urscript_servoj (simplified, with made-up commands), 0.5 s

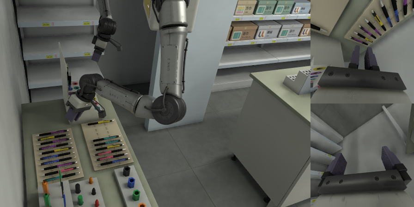R joints 64 48 -125 128 19 -71 114, 303 -220 143, 31 -4 -95, 13 99 0, 94. L joints -6 36 -28 116 6 -73 -2, 382 279 115, 45 11 -88, 57 73 38, 17. Torso joints 566. Base. Camera 249 1186 871, -17 -79 -59, -98 12 12
right: servoj([1.1233, 0.8366, -2.1851, 2.2404, 0.3402, -1.2335, 1.9867])
right: rq_move(0)
left: servoj([-0.1079, 0.6328, -0.4896, 2.0186, 0.1063, -1.2764, -0.0266])
left: rq_move(209)
set_torso([0.566])
set_base([0.000, 0.000, 0.0000])

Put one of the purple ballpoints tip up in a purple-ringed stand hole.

left: servoj([-0.0919, 0.4241, -0.1986, 1.7699, 0.1967, -1.2697, 0.3744])
set_base([0.000, 0.000, 0.0001])
